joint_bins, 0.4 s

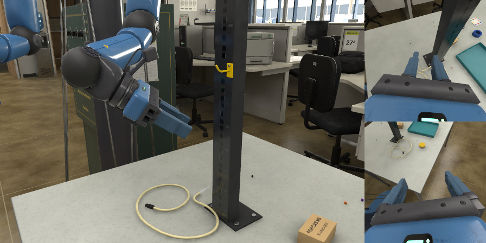R joints 15 -5 105 52 -83 96, 488 -143 229, 42 70 -58, 90 -41 16, 94. L joints -11 19 67 -53 -106 -83, 502 306 188, -15 81 -56, 99 10 -13, 34. Torso joints 801. Base. Camera 1086 327 391, -95 -4 -32, -3 100 -2

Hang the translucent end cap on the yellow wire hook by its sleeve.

128 128 128 128 128 128 255 140 134 108 151 125 185 92 128 128 128 128
